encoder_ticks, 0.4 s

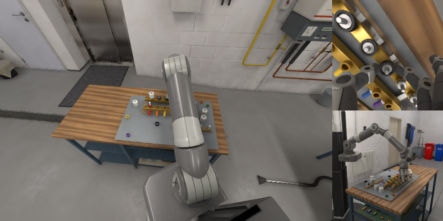R joints 10 54 -15 74 -2 63 23, 693 -224 100, 0 0 -100, 36 -93 0, 30, tips 0 -29 175, 30 99 174, 0 24 177, -30 97 175. Torso joints 837. Base. Head -22 51. Camera 11 127 861, 59 -24 -77, -38 -92 0
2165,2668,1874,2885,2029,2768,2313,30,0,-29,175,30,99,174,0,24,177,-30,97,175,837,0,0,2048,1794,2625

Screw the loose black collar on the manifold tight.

2174,2666,1892,2884,2012,2766,2257,38,0,-34,175,30,103,173,0,28,177,-30,101,173,838,0,0,2048,1794,2625
